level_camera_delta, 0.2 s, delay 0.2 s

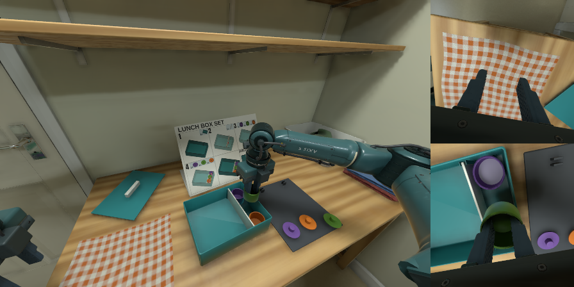R 124 382 347, 0 100 0, 91 0 41, 23. L -366 351 115, 0 100 1, -31 -1 95, 42. Base. Camera 499, 0 49 87, 100 0 0

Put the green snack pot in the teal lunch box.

R492500498500500500503 L500500500
